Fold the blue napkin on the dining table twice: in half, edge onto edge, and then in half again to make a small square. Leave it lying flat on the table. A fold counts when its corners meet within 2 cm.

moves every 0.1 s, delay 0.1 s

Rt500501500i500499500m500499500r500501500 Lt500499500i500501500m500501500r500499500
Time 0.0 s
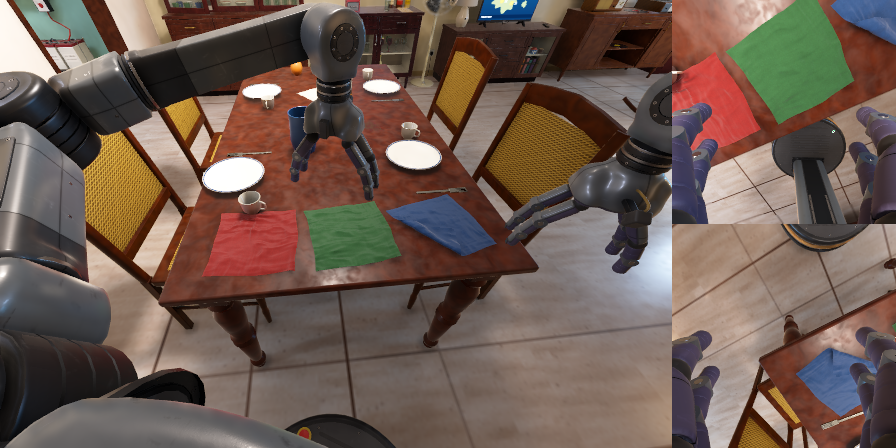C547 R609599330500600500407500537151t522413676i522587676m478587676r478413676e642549230 L500592371500600500593500463151t522588676i522412676m478412676r478588676e403542330

R499500502500498500500t500509500i500491500m500491500r500509500 L501500500500495500500t500491500i500509500m500509500r500491500
R498501505500494500500t500512500i500488500m500488500r500512500 L503501501500488500500t500488500i500512500m500512500r500488500
R496503509500491500500t500511500i500489500m500489500r500511500 L505503502500484500500t500489500i500511500m500511500r500489500
R495504513500491500500t500508499i500490499m500490499r500510499 L506504502500482500500t500492500i500511500m500511500r500489500
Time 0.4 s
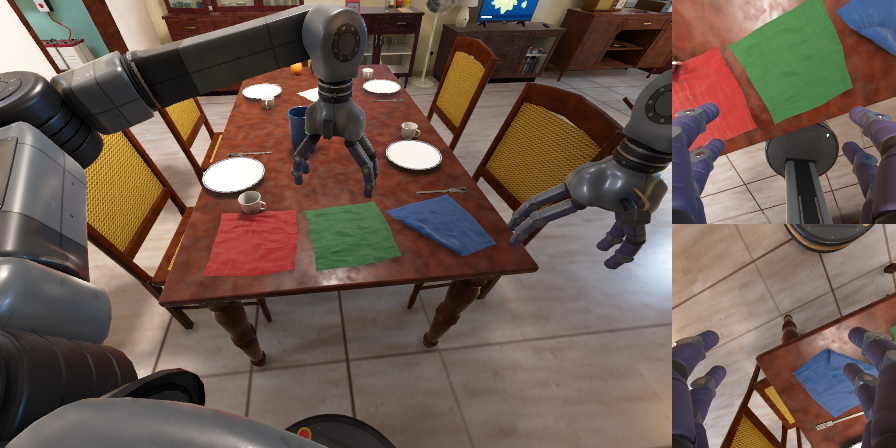C547 R608600332500600500405500530133t522424676i522576676m478576676r478424676e641549232 L501592372500600500597500477133t522576676i522424676m478424676r478576676e404542331

R495504515500491500500t500505500i500489500m500489500r500511500 L507504502500482500500t500495500i500511500m500511500r500489500
R494504516500491500500t500505500i500489500m500489500r500511500 L508505502500483500500t500495500i500511500m500511500r500489500
R494505517501491500500t500506500i500488500m500488500r500512500 L508505502500483500500t500494500i500511500m500511500r500489500
R494506517501491500500t500508500i500489500m500489500r500511500 L509505503500482500500t500493500i500511500m500511500r500489500
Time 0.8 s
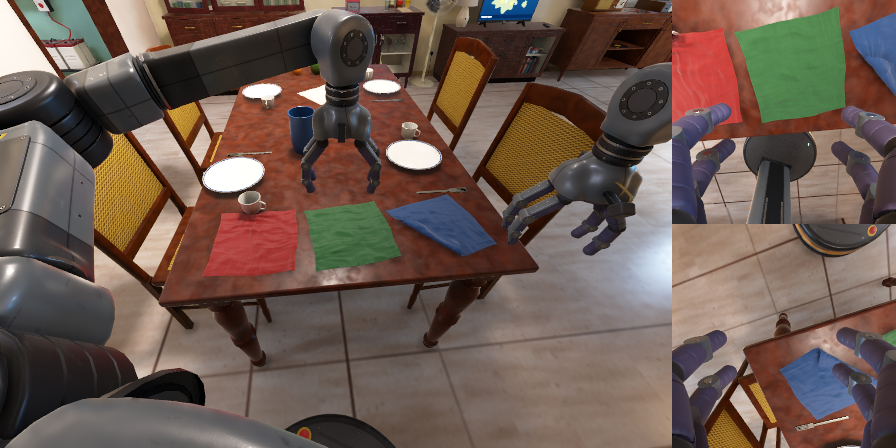C547 R605602339500600500401500516113t522431676i522563676m478563676r478437676e639549239 L504594372500600500600500504113t522569676i522436676m478436676r478564676e407542333

R494506517500491500500t500508500i500489500m500489500r500511500 L509505503500482500500t500492500i500511500m500511500r500489500
R494506517500491499500t500508500i500488500m500488500r500512500 L508506502500483500500t500492500i500511500m500511500r500489500
R494506516500491499500t500509500i500488500m500488500r500512500 L508506502501483500500t500491500i500512500m500512500r500488500
R493506516501491500500t500509500i500488500m500488500r500512500 L508506502501483500500t500491500i500512500m500512500r500488500e505497502
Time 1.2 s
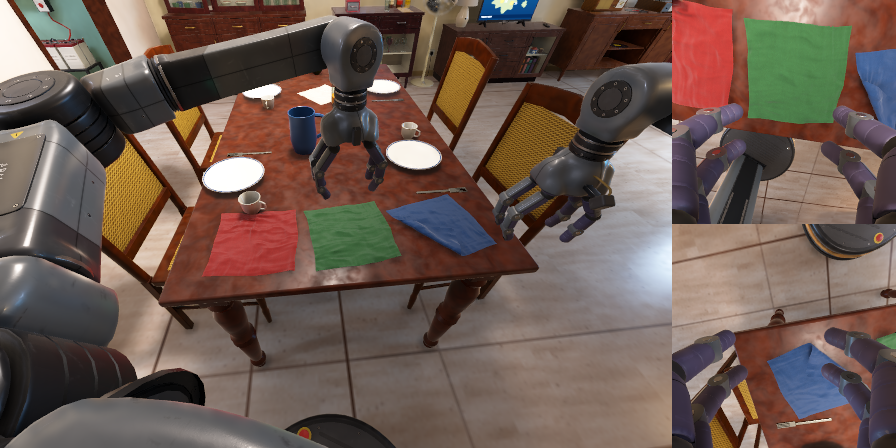C547 R603604345500600499400500504092t522440676i522551676m478551676r478449676e637550245 L508596373500600500596500528093t522560676i522448676m478448676r478552676e410542334

R494507516501491500500t500509500i500488500m500488500r500512500 L507506502500483500500t500491500i500512500m500512500r500488500
R494507516500491500500t500509500i500488500m500488500r500512500 L507506502500482500500t500491500i500512500m500512500r500488500
R494507516500491500500t500511500i500488500m500488500r500512500 L508506502500482499500t500489500i500512500m500512500r500488500
R494507516501490500500t500512500i500488500m500488500r500512500 L507507503500483499500t500488500i500512500m500512500r500488500
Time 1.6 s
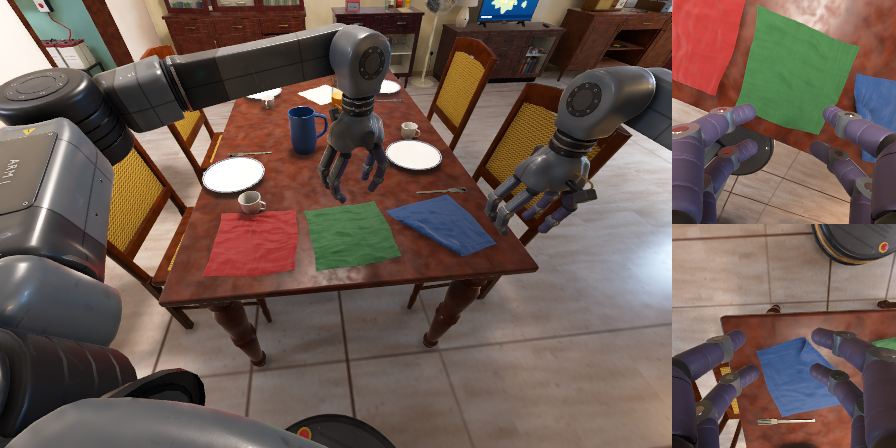C547 R600608354500600499401500489063t522453676i522536676m478536676r478464676e633551254 L512600375500600500583500555065t522547676i522463676m478463676r478537676e413542336

R494508516501491500500t500512500i500487500m500487500r500513500 L507507502500483500500t500488500i500513500m500513500r500487500
R494508516500491500500t500512500i500488500m500488500r500513500 L507507501500483500500t500488500i500506500m500506500r500494500
R494509516500491500500t500512500i500494500m500494500r500506500 L507507501500482500500t500487500i500506500m500506500r500494500
R494509515501491500500t500512500i500495500m500495500r500505500 L506508502500482500500t500487500i500504500m500504500r500496500
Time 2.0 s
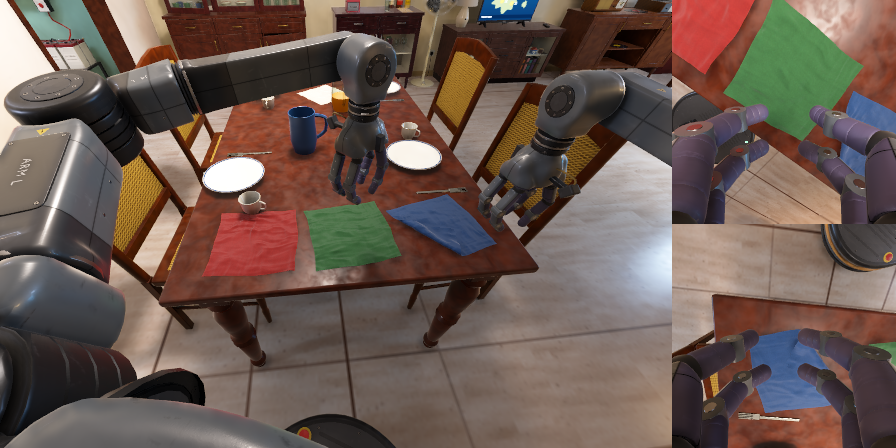C547 R598611361500600499403499474035t522468676i522522676m478522676r478478676e629552260 L515603375500600500566500575039t522532676i522474676m478474676r478526676e416543337

R494509515501491500500t500512500 L506508503500483500500t500497499i500508498m500508498r500492498
R494508515501491500500t500506498i500488496m500488496r500512496 L507507502500483500500t500490496i500519493m500519493r500481493
R495509515500491499500t500503500i500499500m500499500r500501500 L507508501500483500500t500496499i500505499m500505499r500495499
R495510515500491499500t500505498i500493497m500493497r500507497 L506509501501482500500t500489498i500510497m500510497r500490497e506499502
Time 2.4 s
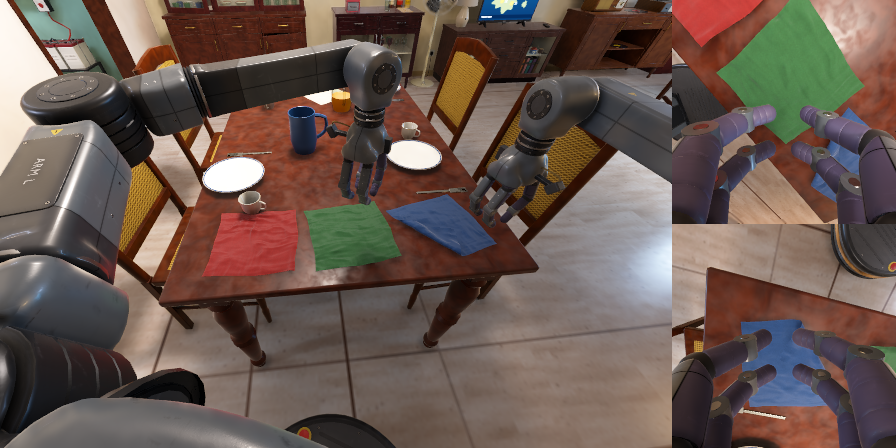C547 R595615367500600499408500461017t522479675i522515674m478515674r478485674e625553266 L518606376500600500544500590014t522521674i522488672m478488672r478512672e419544338

R494511515501491500500t500502501i500505502m500505502r500495502 L505508502501482500500t500501502i500490504m500490504r500510504e504498501
R495511514501491500500 L505507502500483500500
R496511513500491500500 L505508501500483500500t500505502i500490503m500490503r500510503
R495511514500491500500 L506509501500483500500
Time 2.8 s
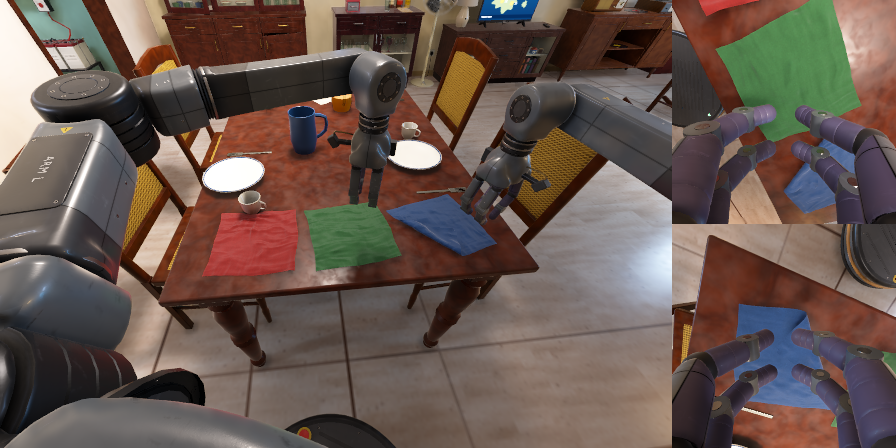C547 R593620374500600499414499449019t522481676i522519676m478519676r478481676e620555272 L520610377500600500518500598023t522522676i522479676m478479676r478521676e421544339

R494512514501491500500r500499500 L505509502500482499500
R495512513501491500500 L505509502500482499500
R495511512501491500500 L504508501500483500500
R496510510501491500500 L504507501500483500500
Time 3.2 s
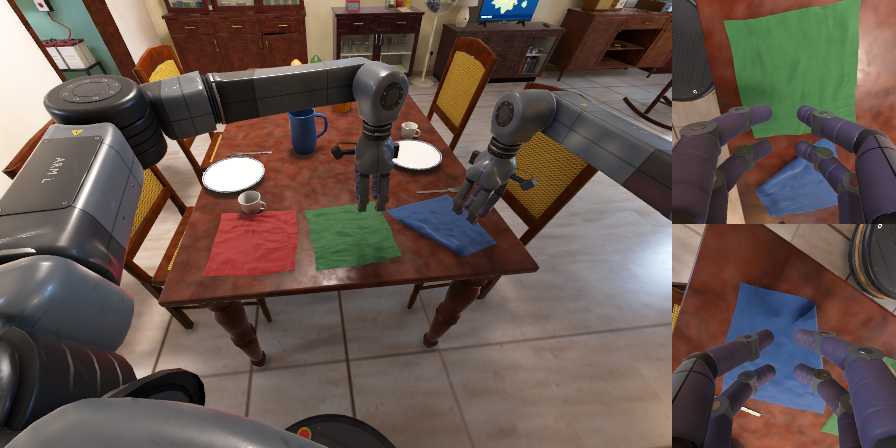C547 R591625380500600500422500437020t522480676i522520676m478520676r478480676e615557276 L522614378500600500491500600025t522523676i522478676m478478676r478522676e423545339

R497508508500491499500 L503505501500482500500
R498506506500491499500 L502504500500482500500
R498503504501493500500 L501502500500488500500
L500501500500495500500
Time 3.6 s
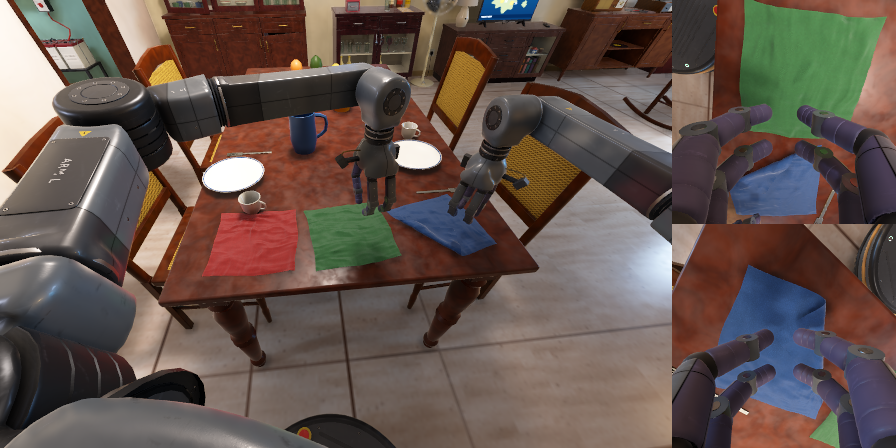C547 R590628382500600500431500428020t522480676i522520676m478520676r478480676e612558279 L523616378500600500467500594026t522523676i522478676m478478676r478522676e425546340

hold
R500500499500500500500
hold
R499509504499500500500t500497500i500503500m500503500r500497500
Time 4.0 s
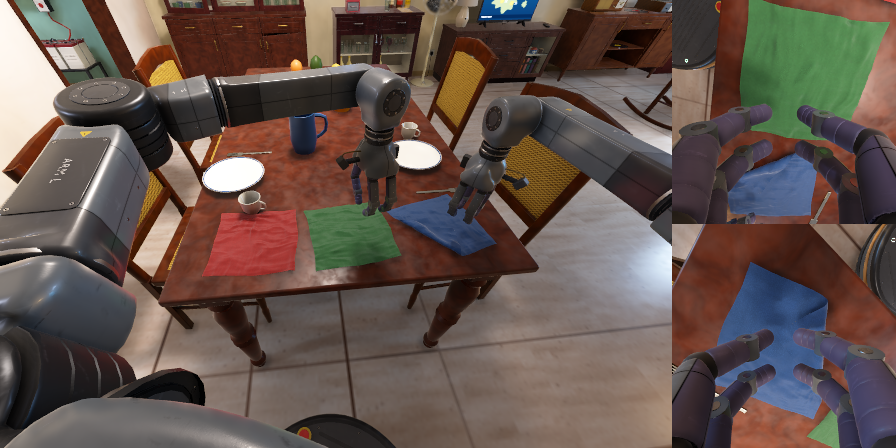C547 R590628382500600500431500427020t522480676i522520676m478520676r478480676e613558279 L523616378500600500466500594026t522523676i522478676m478478676r478522676e424546340

R498522510498500501500
R497533511498499502500
R498537510498499502500
R499531506
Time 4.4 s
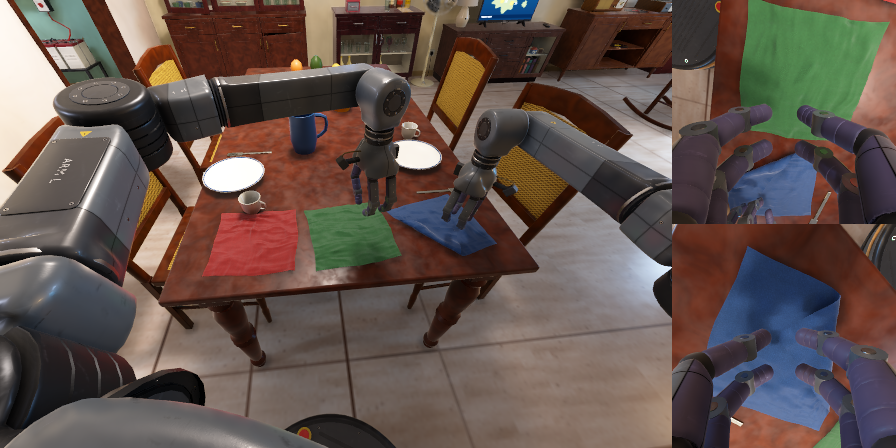C547 R589641386498600496432496427026t522478676i522522676m478522676r478478676e605564284 L523616378500600500466500594026t522523676i522478676m478478676r478522676e424546340

R499521502
R500511500501500500500
R500504500
hold
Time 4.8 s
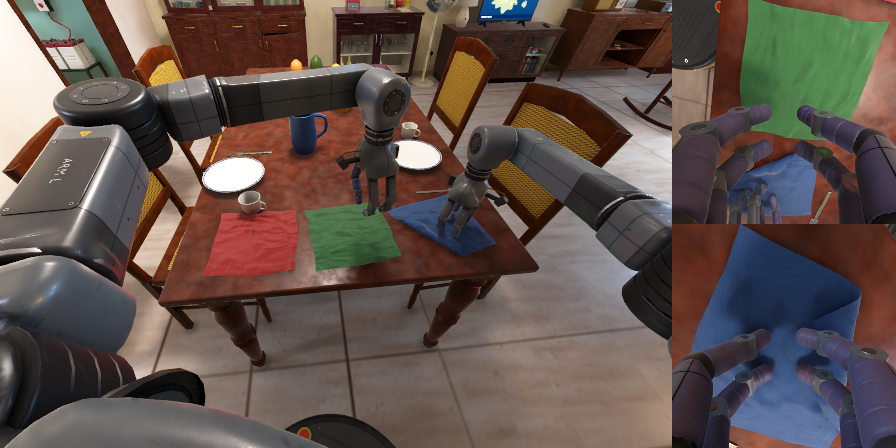C547 R589647387497600497432496427026t522478676i522522676m478522676r478478676e603567285 L523616378500600500466500594026t522523676i522478676m478478676r478522676e424546340

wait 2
R500501500
R500502500r500499500
hold
R500502500
Rt500499500
hold
Rr500498501
hold
R500502499t500493501i500505500m500505500r500492501
R499503498t500483501i500514500m500514500r500482501
R498503497500500500500t500472500i500521500m500521500r500470500
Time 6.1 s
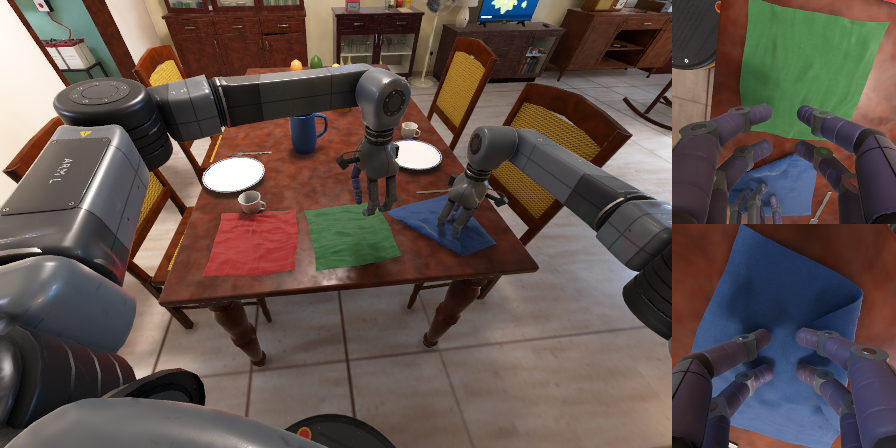C547 R589647387497600497432496427030t522475676i522524676m478524676r478476676e603567285 L523616378500600500466500594026t522523676i522478676m478478676r478522676e424546340

R498503497t500472499i500518500m500518500r500470499
R498504497500500500500t500478498r500475498
R498504497t500495499r500483498
R498503496t500503500i500495499m500495499r500498500
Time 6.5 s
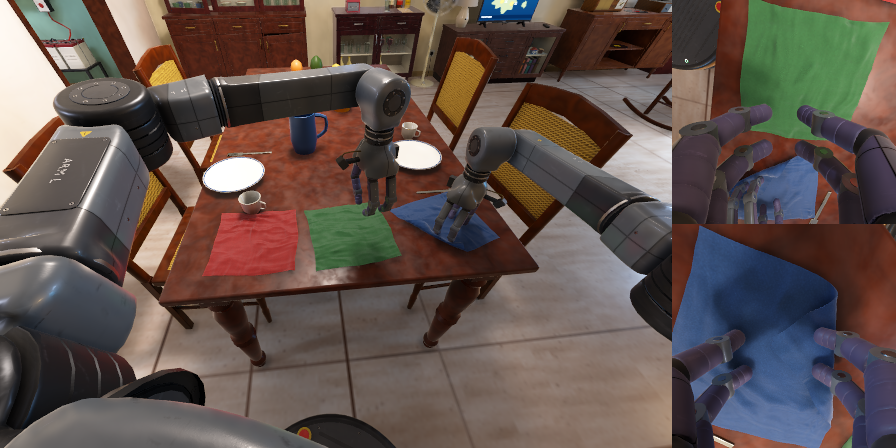C547 R587647386498600498432497427079t522445675i522543676m478543676r478448674e605567283 L523616378500600500466500594026t522523676i522478676m478478676r478522676e424546340

R498503496t500516500i500482496m500481496r500521499
R498503496500500499500t500525498i500469492m500468492r500539496
R498503496t500529495i500464488m500463488r500546491
R497503496t500521496i500476493m500477493r500529494
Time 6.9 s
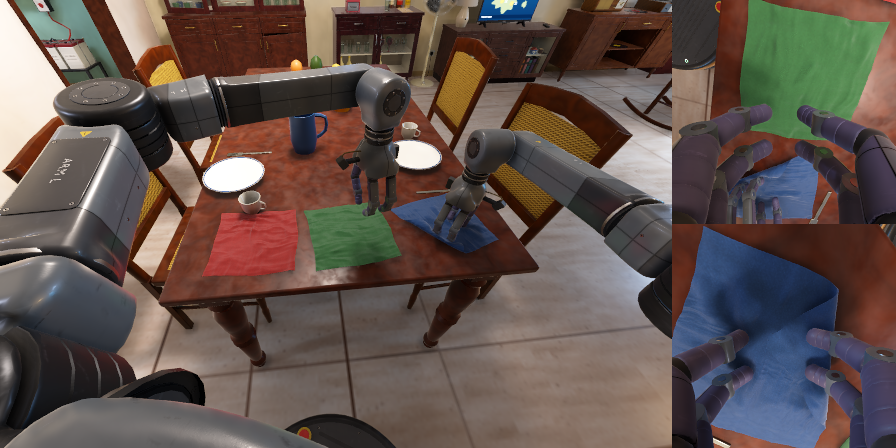C547 R586648385499600499432498427039t522464674i522522671m478522671r478469673e607567282 L523616378500600500466500594026t522523676i522478676m478478676r478522676e424546340

R497502497t500510499i500491500m500491500r500511499
R497501497t500502502i500502505m500503505r500498504
R498501497t500499503i500505506m500505506r500494505
R498503497t500498503i500505505m500505505r500495504
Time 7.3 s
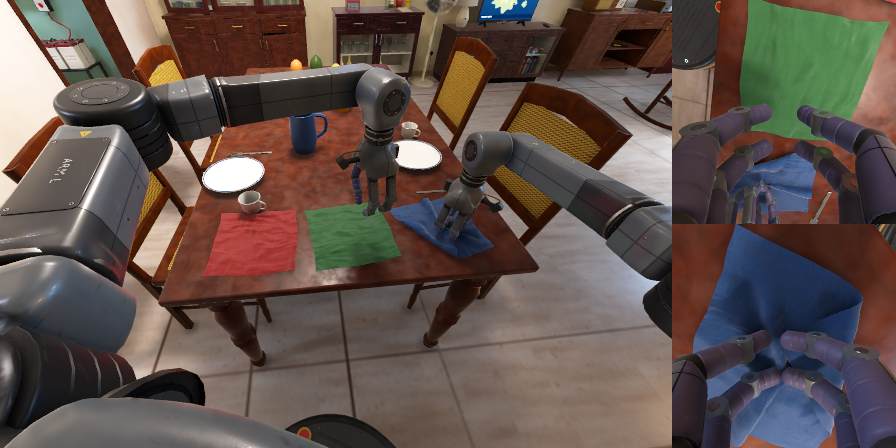C547 R585648384499600498432498427011t522478672i522508670m478508670r478486671e608567282 L523616378500600500466500594026t522523676i522478676m478478676r478522676e424546340

Rt500498502i500504503m500504503r500495502
R499504498t500498502i500503502m500503502r500497502
Rr500497502
Ri500503502m500502502r500497502
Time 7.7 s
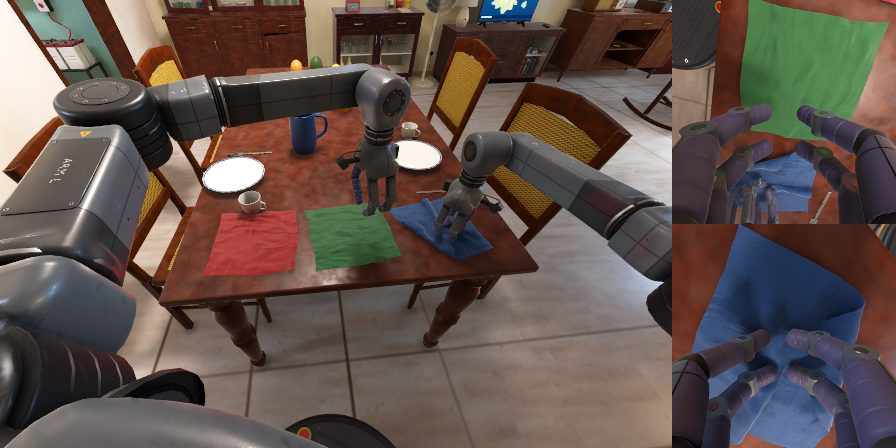C547 R585648383499600499432498427017t522477674i522513674m478513674r478481674e608567282 L523616378500600500466500594026t522523676i522478676m478478676r478522676e424546340

Rt500498501m500502501
Rm500502501
hold
Rt500498501i500503501m500503501r500496501
R499505499500500500500t500492502i500512502m500511502r500490502
R499504498t500485502i500523502m500523502r500481502
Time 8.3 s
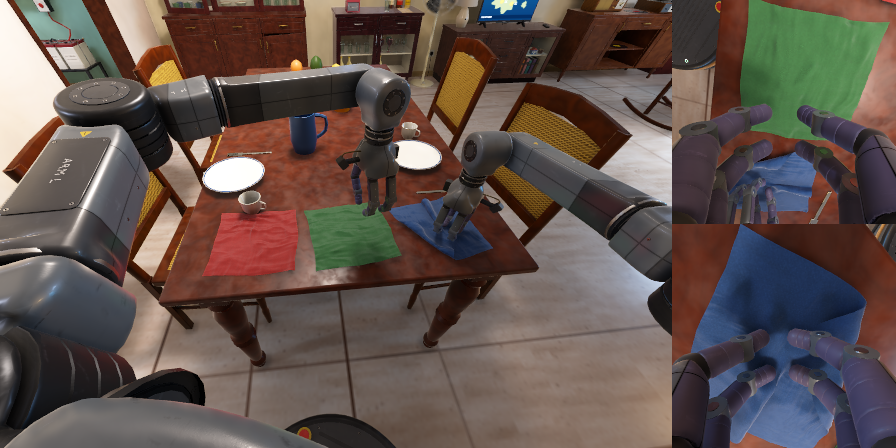C547 R585648383499600499432499427021t522475675i522515675m478516675r478479675e608567281 L523616378500600500466500594026t522523676i522478676m478478676r478522676e424546340

R499504497t500482501i500528501m500527501r500478501
R499505498t500484500i500525500m500525500r500479500
R499505498t500488500i500520500m500519500r500482500
R499505498t500492500i500515500m500515499r500485500
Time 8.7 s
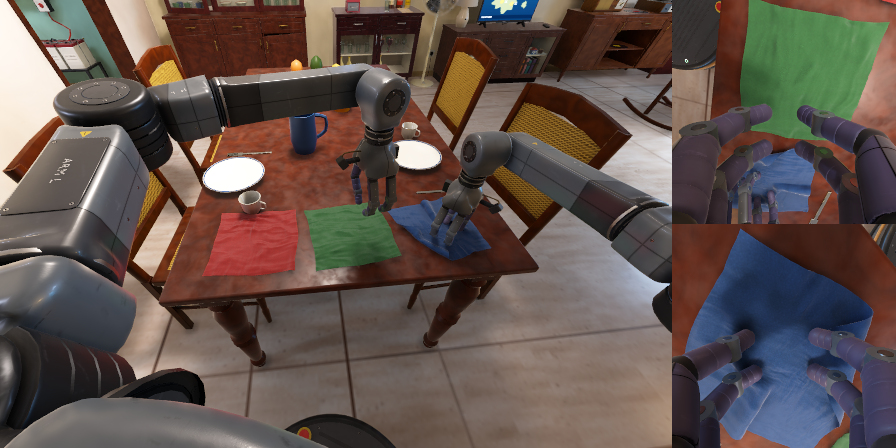C547 R584648382499600499432499427064t522457675i522541675m478541676r478461675e609567281 L523616378500600500466500594026t522523676i522478676m478478676r478522676e424546340

R500505498500500500500i500511500r500487500
R500505498t500496500m500506500r500493501
R500504498t500506500i500491500m500489500r500509500
R499504498t500516498i500476497m500474497r500524497
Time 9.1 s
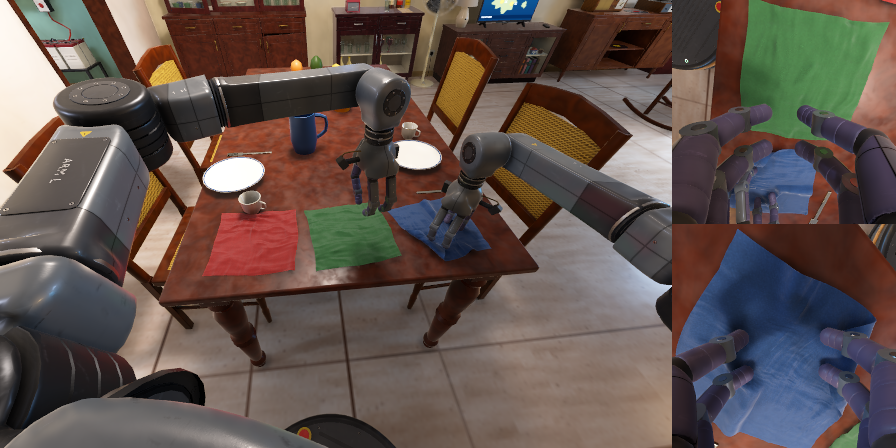C547 R583648382499600499432499427074t522454675i522548675m478548675r478455675e610567280 L523616378500600500466500594026t522523676i522478676m478478676r478522676e424546340

Rt500526495i500463492m500461491r500537491
Rt500524494i500466491m500466490r500534490
Rt500514497i500482496m500482496r500518496
Rt500504501i500498502m500498503r500502503
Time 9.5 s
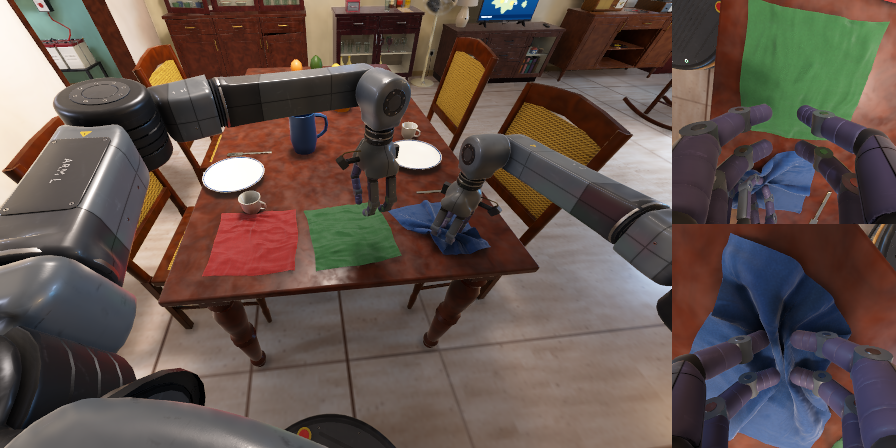C547 R583649381499600499432499427010t522481670i522511667m478511667r478491667e610567280 L523616378500600500466500594026t522523676i522478676m478478676r478522676e424546340

Rt500499504i500506506m500506506r500494506
Rt500497504i500508505m500507505r500493505
Ri500506504
Rt500498502m500503502r500497502
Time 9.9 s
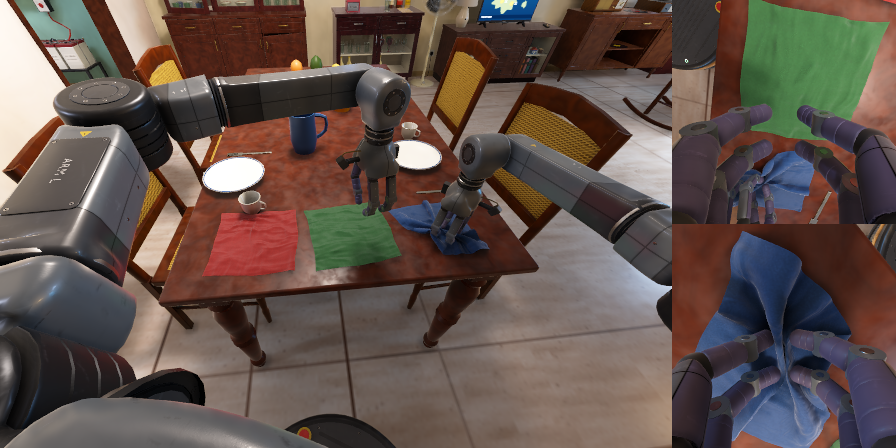C547 R583648381499600499432499427017t522481673i522517673m478517673r478484673e610567280 L523616378500600500466500594026t522523676i522478676m478478676r478522676e424546340

Rt500497502i500503502m500503502r500498502
Rr500498502
Rt500498501i500501501m500501501r500499501
R500503499t500500501m500499500r500501500
R500502499501500499500i500499500
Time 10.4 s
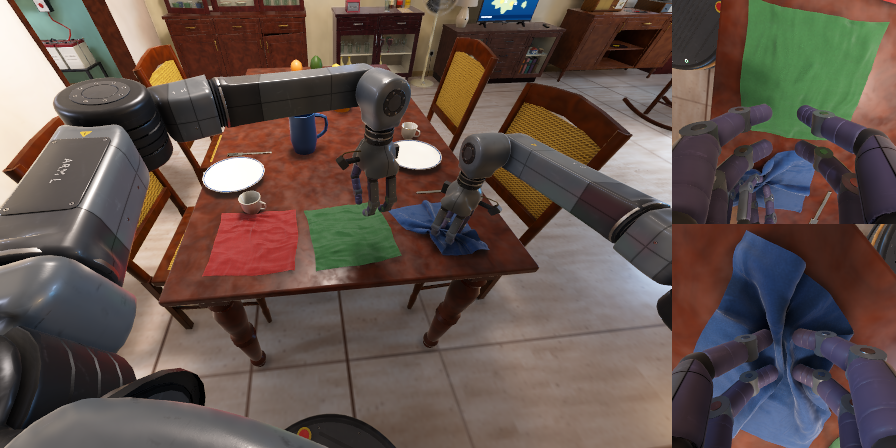C547 R583648381499600499432499427019t522480674i522518674m478518675r478484674e610567280 L523616378500600500466500594026t522523676i522478676m478478676r478522676e424546340

R501501497
R502500493t500501500i500499500m500499500r500501500
R504500487i500499500m500499500r500501500
R506500482t500501500
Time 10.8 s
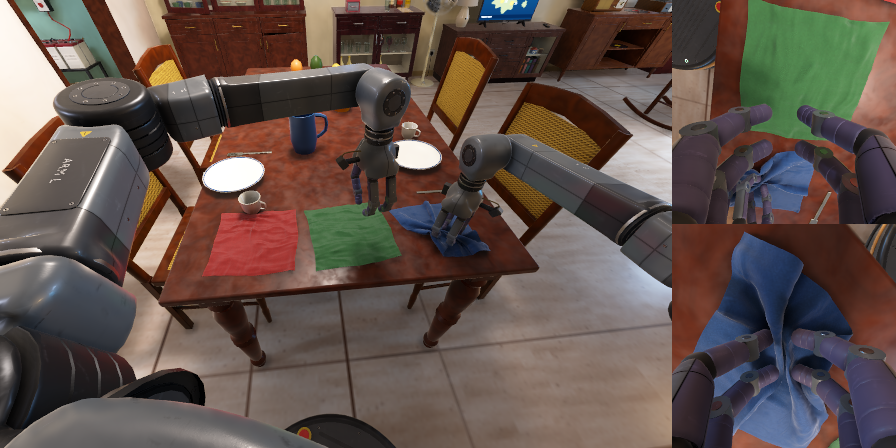C547 R584648378500600500432500427017t522481675i522517674m478517674r478485674e613566277 L523616378500600500466500594026t522523676i522478676m478478676r478522676e424546340

R507500477t500501500i500499500m500499500r500501500
R507500474m500499500r500501500
R506500474t500501500
R505500475i500499500m500499500r500501500
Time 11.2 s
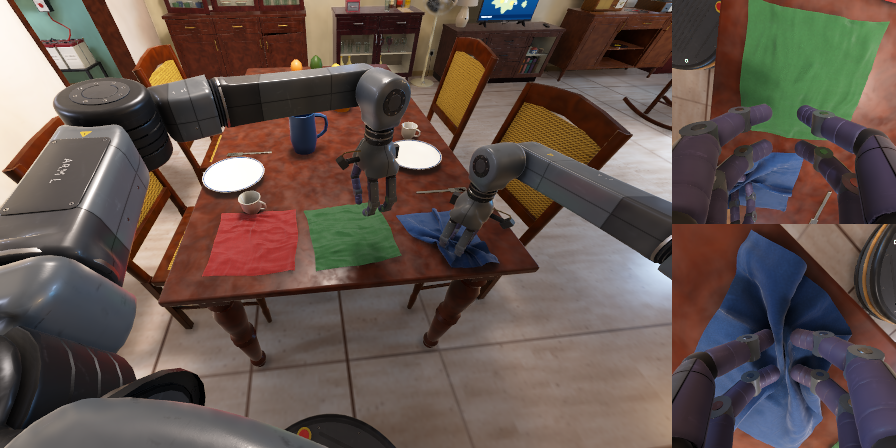C547 R586648367500600501432501427015t522482675i522516674m478516674r478486674e622566268 L523616378500600500466500594026t522523676i522478676m478478676r478522676e424546340

R505500480t500501500m500499500r500501500
R504500485
R502500492t500501500m500499500r500501500
Ri500499500m500499500r500501500
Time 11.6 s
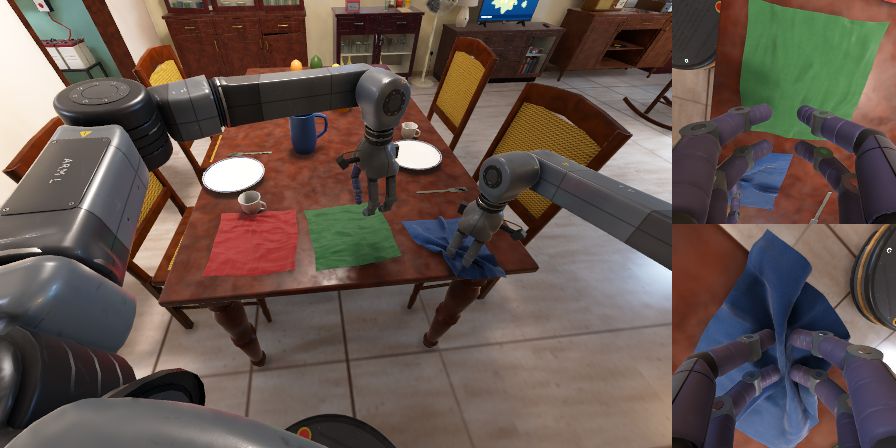C547 R588648361500600501432501427013t522483675i522516674m478515674r478487674e626565263 L523616378500600500466500594026t522523676i522478676m478478676r478522676e424546340

hold
Rt500501500m500499500r500501500
Rr500501500
Ri500499500m500499500
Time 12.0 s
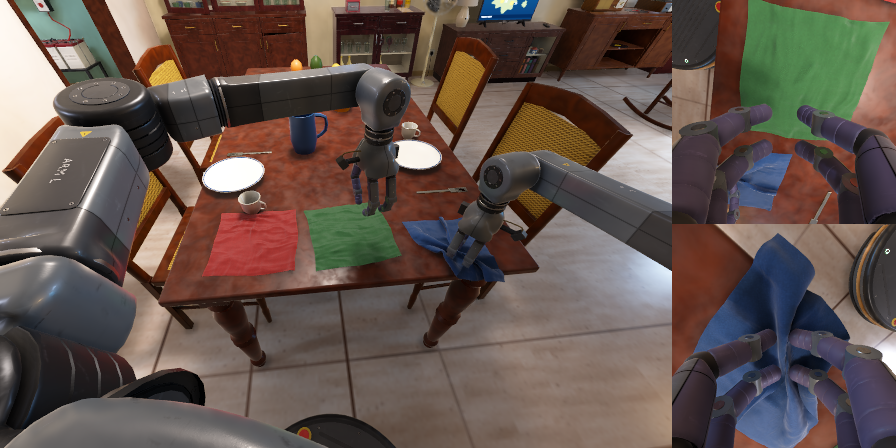C547 R588648361500600500432500427011t522484675i522514674m478514674r478488674e626566263 L523616378500600500466500594026t522523676i522478676m478478676r478522676e424546340

Rt500501500r500501500
Rt500501500 L501500500t500502500i500498500m500498500r500502500
Rt500495501i500506501m500506501r500494501 L505501501500502500500
R500499500t500487501i500514502m500514502r500485502 L510502503500503500500
Rt500483501i500518502m500518502r500480502 L515502505500504500500
R500497500m500514501r500484501 L519503506501504500500
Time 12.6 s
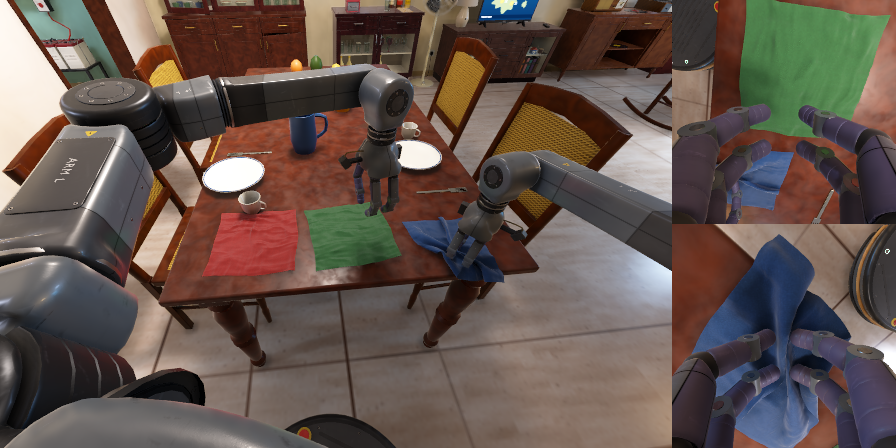C547 R588647361500600500432500427026t522477676i522522675m478521676r478480676e626565263 L526616379500600499469501595029t522524676i522476676m478476676r478524676e429546341

R500495500m500509500 L521504506501504500500
R500492500 L521505506500504500500
R501489500 L522505507500504500500
R501484502500498500500 L522506507501504499500
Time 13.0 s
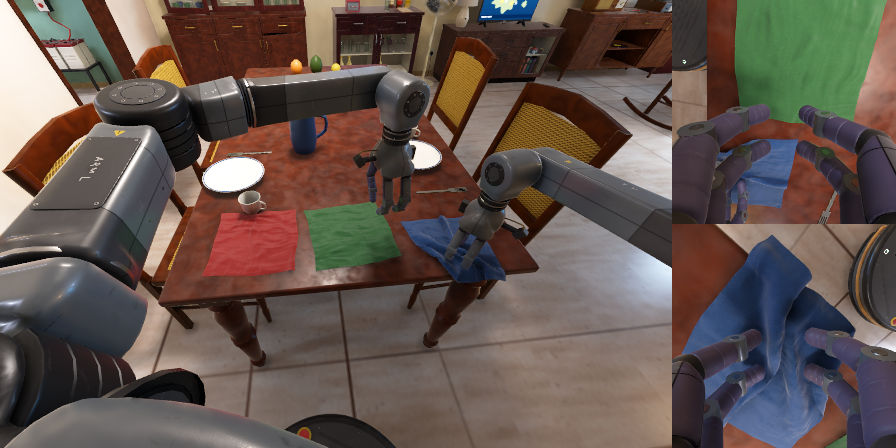C547 R588645361500600500432500427046t522467676i522532676m478533676r478468676e627564263 L535618382500600499475501597029t522524676i522476676m478476676r478524676e439547343

R502478506500491500500 L522506507501503499500
R503475512500485500500 L521506507500503500500
R505478520500483500500 L521507507500504500500
R507482526500482500500 L521508507501504500500
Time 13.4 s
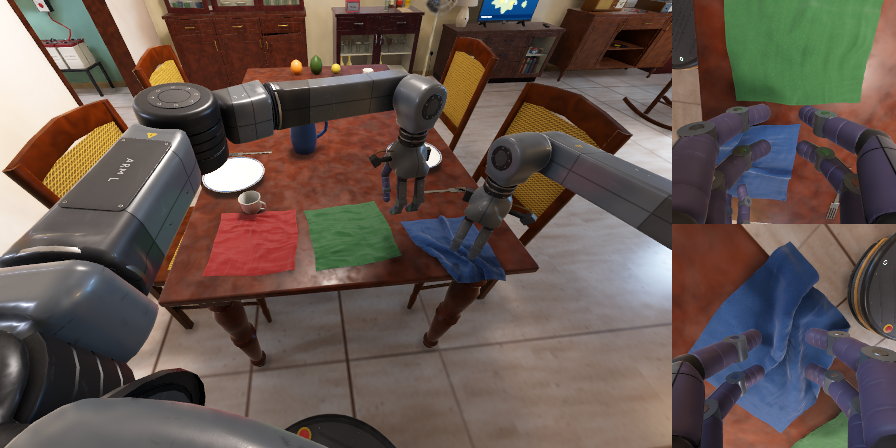C547 R589635365500600500444500417046t522467676i522532676m478533676r478467676e625561266 L545621385500600499481501598029t522524676i522476676m478476676r478524676e450549343

R508487530500482500500 L521509507501504500500
R508491532500483499500 L520509506501504499500
R509494533500483499500 L520509506500504499500
R509497532501483499500 L519509506500504500500
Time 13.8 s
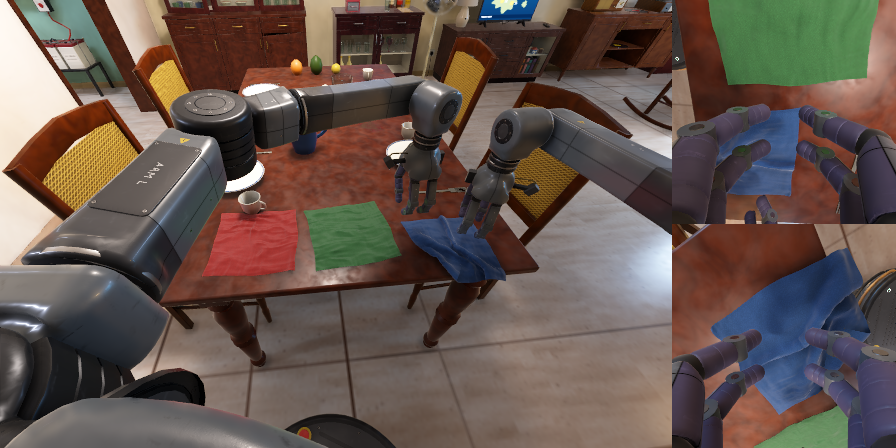C547 R593630378500600499468499405046t522467676i522532676m478533676r478467676e615559276 L554625388500600500487500599029t522524676i522476676m478476676r478524676e460552342

R508499529501483500500 L518510505501504500500
R507501525501483500500 L515509504501504500500
R505501518501483499500 L510506503501503499500
R503500512501485499500 L506504502501503499500
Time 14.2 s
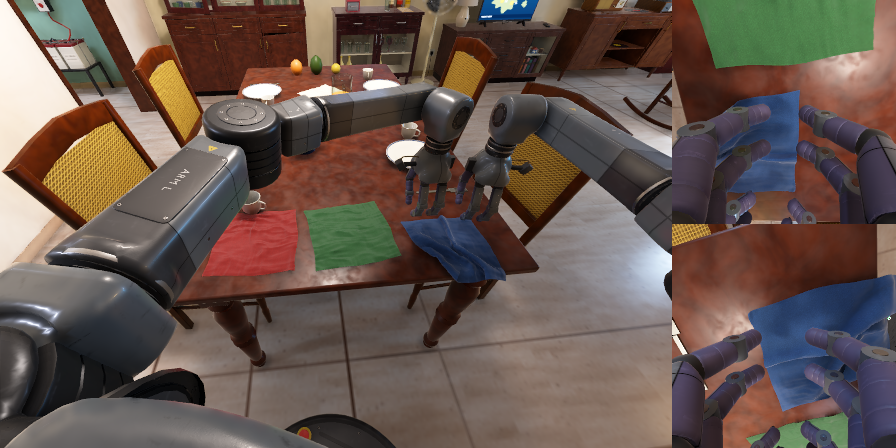C547 R596630390499600499494499400046t522467676i522532676m478533676r478467676e604559285 L561629390499600500493500600029t522524676i522476676m478476676r478524676e468554341

R502500505501491499500
R501500501
L501500500500500500500
R500500500
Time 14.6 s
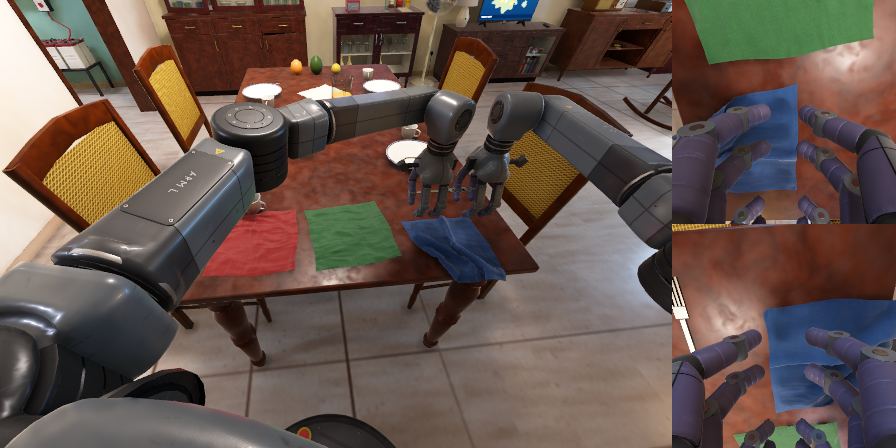C547 R597630392500600500505500400046t522467676i522532676m478533676r478467676e603559286 L562630390500600500495500600029t522524676i522476676m478476676r478524676e469554341

L500500499
hold
Rt500502500i500498500m500498500r500502500 L499500500
R501510501500498500500t500505500i500495500m500495500r500506500 L500510501500499500500
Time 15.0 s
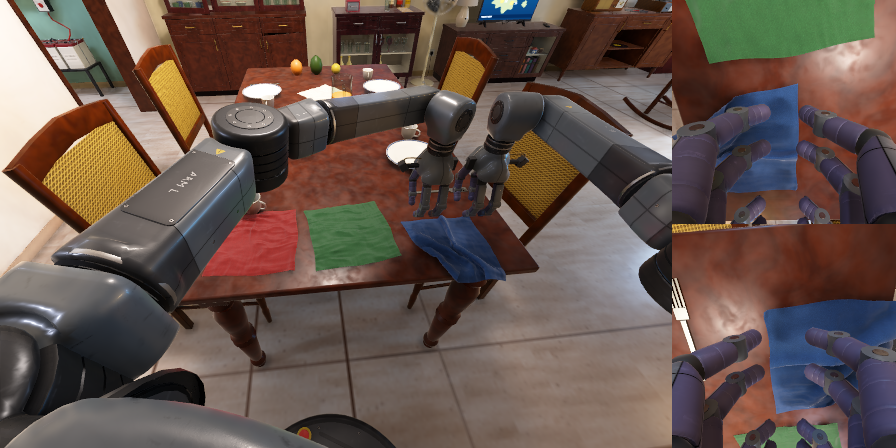C547 R597630392500600500505500400046t522467676i522532676m478533676r478467676e603559286 L563630390500600500495500600029t522524676i522476676m478476676r478524676e469554340

R503524503500496500500t500505500 L500524501500498500500
R503534504500495500500t500505500i500495500m500495500r500506500 L501533501500498500500
R502535504500495500500t500504500i500496500m500495500r500504500 L501535501500497500500
R501529502t500503499i500495499m500495499r500505499 L500529500
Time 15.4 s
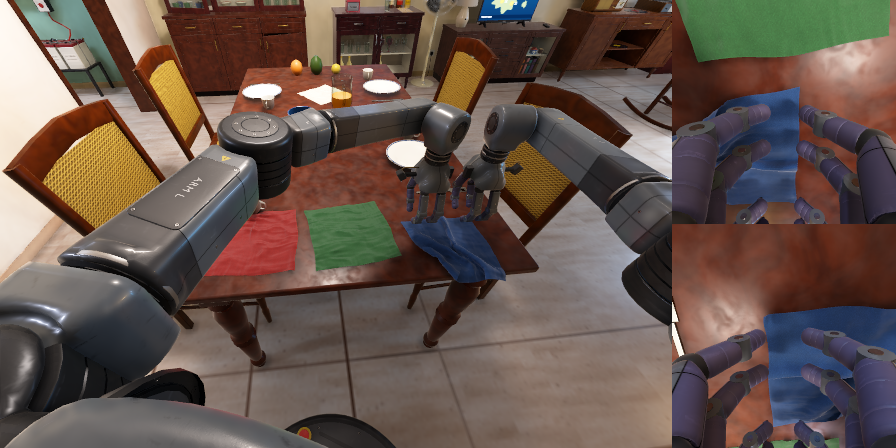C547 R598641393500600500511500401035t522473676i522527676m478528676r478473676e598564288 L563640390500600500492500600029t522524676i522476676m478476676r478524676e471560340

R500519501t500501500i500499500m500499500r500501500 L499520500
R500509500t500501500i500499500m500499500 L500510499
hold
R500503500 Li500499500m500499500r500501500
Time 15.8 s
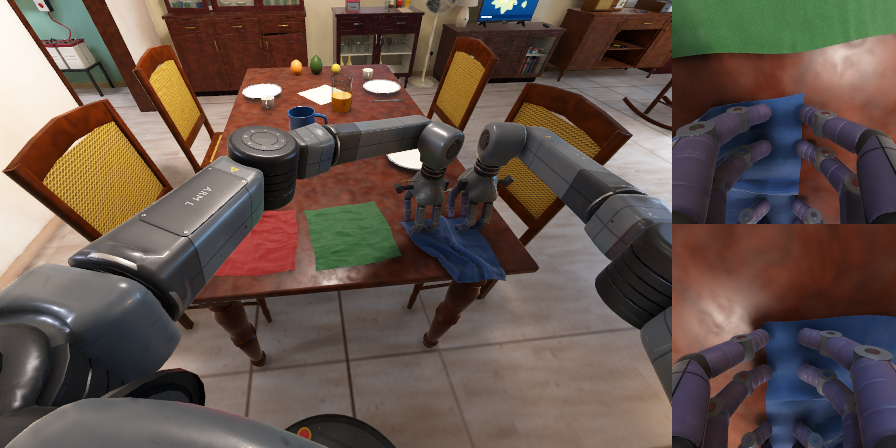C547 R598648394500600500512500401030t522475676i522524676m478525675r478476676e597567289 L563647391500600500491500600029t522524676i522477676m478476676r478524676e472563340

hold
Rt500501500i500499500r500501500 Lt500498500i500500501m500501501r500499501
R500503499t500505500i500496500m500496500r500505500 Lt500495500i500503501m500504501r500496501
R501503498 L500504498
R501503498t500505500i500496500r500505500 L500504497t500495500i500505500m500505500r500494500
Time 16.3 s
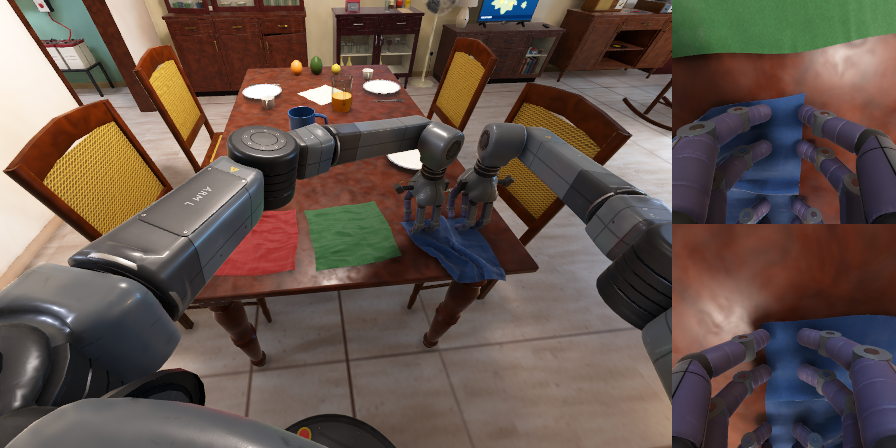C547 R598648393500600500512500401024t522478676i522522675m478523675r478477676e598567288 L563647391500600500491500600024t522521676i522478676m478478676r478523676e472563340

R501503497t500505500i500496500m500496500r500505500 L500504497t500495500i500505500m500506500r500494500
R501503497i500496500r500505500 L500504497t500495500i500505500m500505500r500494500
R501503497t500505500i500496501m500497501r500505500 L500504497t500495500i500504500m500505500r500495500
R501504497t500505500i500496501m500497501r500505500 L499504498t500495500i500504500m500505500r500495500
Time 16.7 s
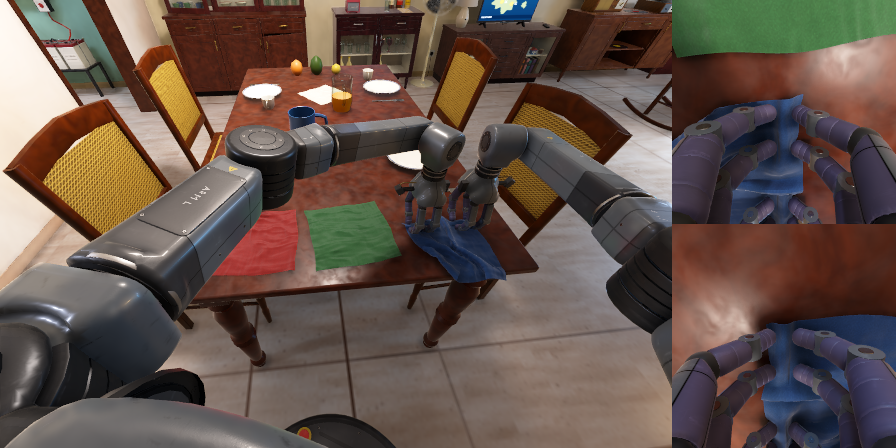C547 R598648392500600500512500401014t522484676i522517675m478518675r478482676e600567287 L563647389500600500491500600012t522515676i522484676m478485676r478516676e471562340

R501504497i500496500m500497500r500505500 L499504498t500495500i500504500m500505500r500495500
R501504497t500505500i500496500m500496500r500505500 L500505497t500495500i500504500m500505500r500495500
R501504497t500505500i500496500m500496500r500505500 L500505497t500495500i500504500m500505500r500495500
R501504497i500496501m500497501 L500504497t500495500i500504500m500504500r500496500
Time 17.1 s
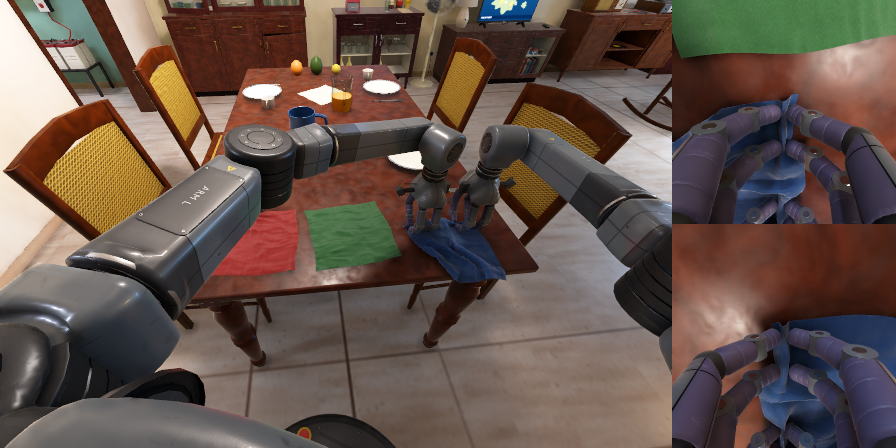C547 R599648391500600500512500401003t522490676i522512675m478514675r478487676e602567286 L563647388500600501491499600002t522510676i522488675m478490676r478510676e471562340

R501504496t500505500i500496500m500497500r500505500 L500504496t500495500i500504501m500505500r500495500
Rt500505500i500496500m500496500r500505500 Lt500494500i500504500m500505500r500499500
Ri500495500m500496500r500505500 Lt500494499i500505500m500506499
Rt500501499r500505500 L499506499t500496499i500503499m500503499r500496499
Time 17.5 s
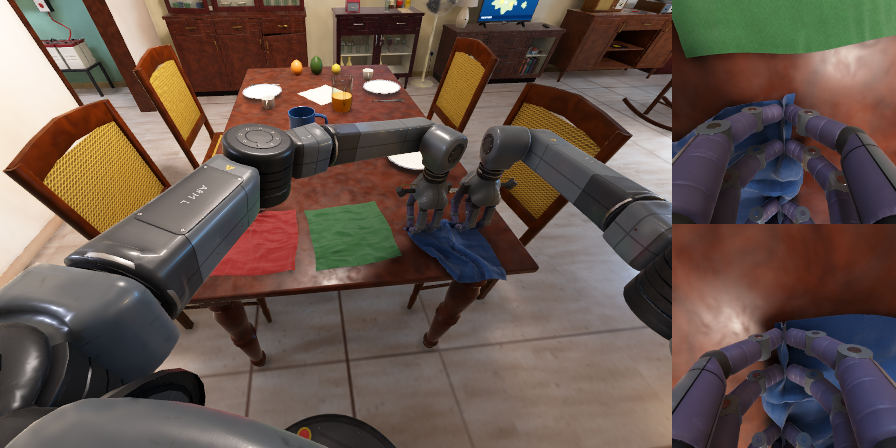C547 R599647390500600501513501401000t522492677i522511677m478511676r478492676e603567285 L563647388500600501491499600000t522508678i522489677m478492677r478511677e470562340

Ri500498499m500494500r500506499 Lt500493497i500508497m500507497r500491497
Ri500499499r500507499
R501501499t500503499i500497499m500498499r500503499 L499502499
R501495499t500506498i500492498m500494497r500508497 L499495499r500491497
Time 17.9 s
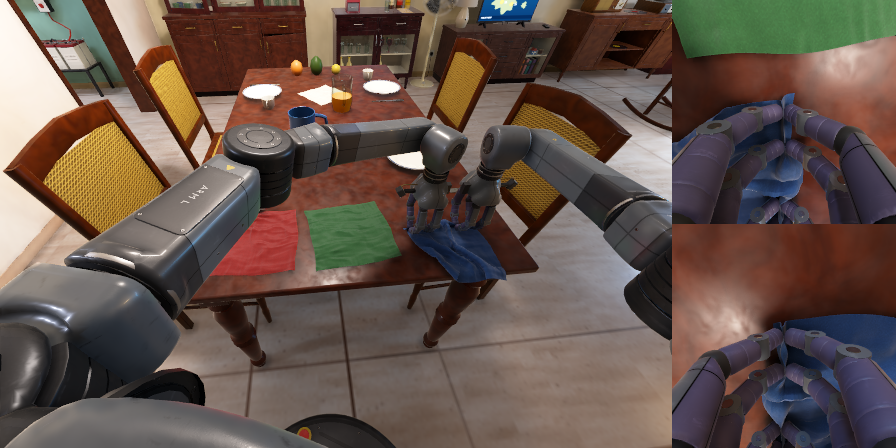C547 R599647390500600500512500401000t522491677i522510677m478510677r478491678e603567285 L563647387500600501491499600000t522508678i522489677m478492677r478511677e470562340

R500485499r500508496 L500484499
R500473498i500492497 L500473497
R500463495m500493497 L500464494
R500460492500501500500 L500460493
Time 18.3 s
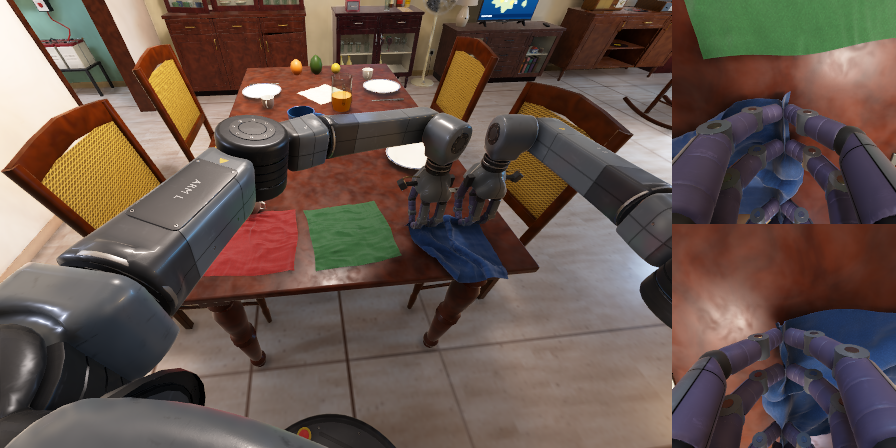C547 R599637389500600500512500401000t522491677i522509677m478511677r478492677e607562283 L563637386500600500491500600000t522508678i522489677m478492677r478510677e468557341

R502457491 L500457491
R503456488 L500456488
R502455484 L500456484
R502456480499501500500 L500456481
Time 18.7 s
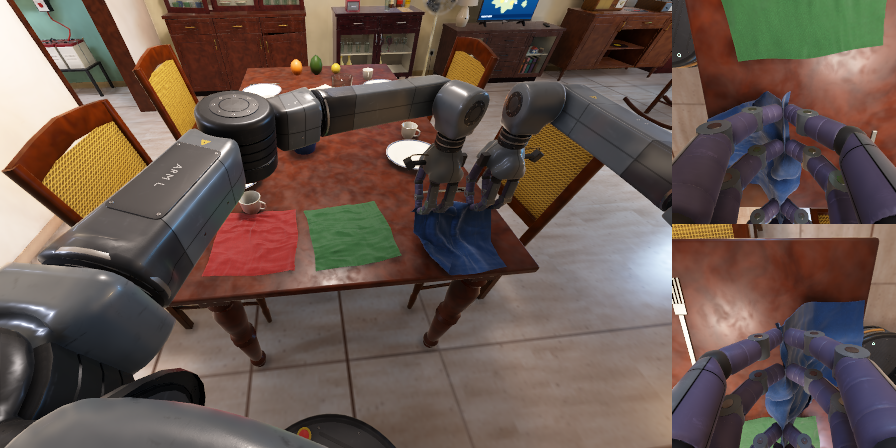C547 R600618383500600501511501401000t522491677i522509677m478511677r478492677e614554278 L563618381500600500491500600000t522508678i522489677m478492677r478510677e464548341

R503458477 L501458477
R503461475 L501460474
R504464471 L501464471
R505466467499501501500 L501467467
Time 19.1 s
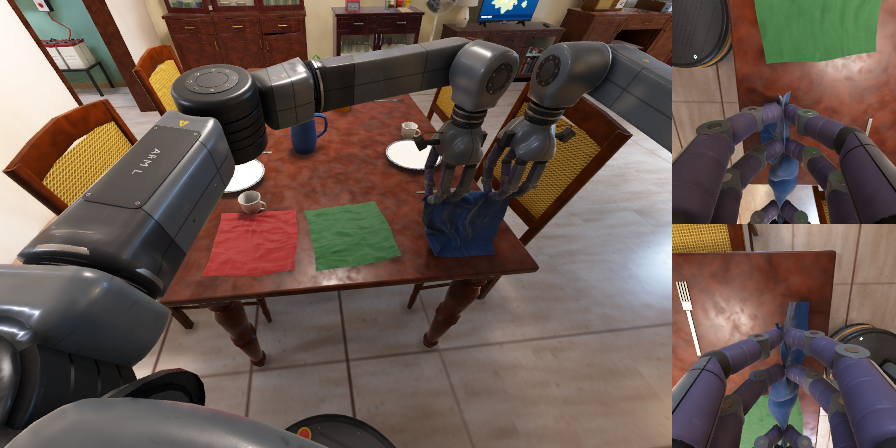C547 R601600373501600501511501401000t522491677i522509677m478511677r478492677e622548269 L563600370500600501491499600000t522508678i522489677m478492677r478510677e461541341

R504472465 L502473465
R504479465 L502479466
R504488468499501500500 L502486469
R503493473 L502493473
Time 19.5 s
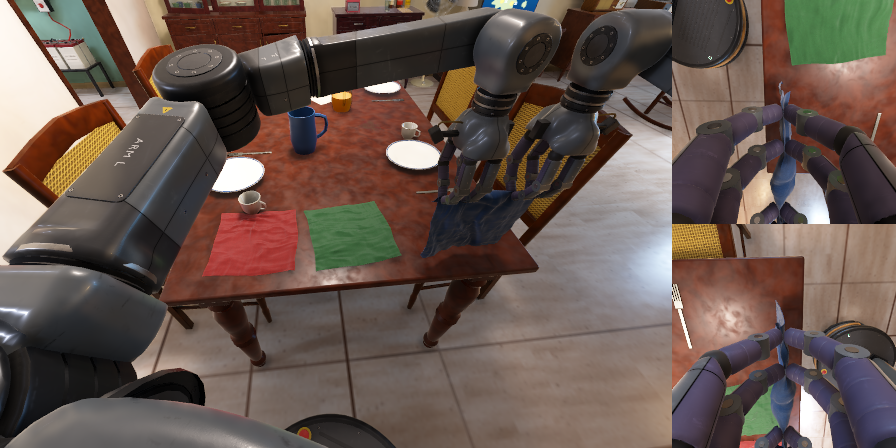C547 R603591358500600501509501400000t522491677i522509677m478511677r478492677e631545257 L564590355500600501491499600000t522508678i522489677m478492677r478510677e459536341

R501497479 L502497479
R501499485 L501499485
R501501492 L501499491499501500500
R500501497 L500500497
